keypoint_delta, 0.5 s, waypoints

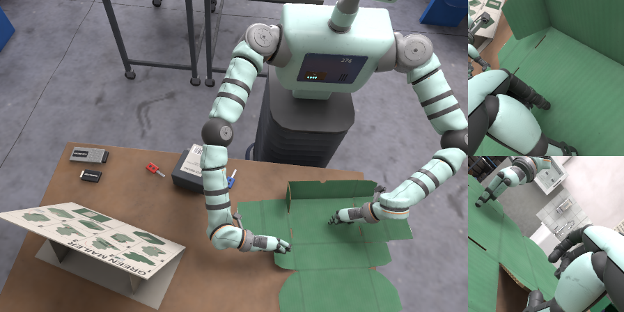R 186 983 254, 57 81 -12, 80 -58 -16, 25, tips 13 14 90, 13 66 91, 5 36 62. L 400 1007 358, -1 100 0, 100 1 1, 36, tips 13 -5 105, 12 -69 108, 5 -38 53. Base. Camera 1023, 4 86 52, 100 -4 0

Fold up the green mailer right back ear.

R512493499499499502493506503t503502500i500500500m500500500 L500512500498500502507501502t500498500i501496499m500500500 B500500500
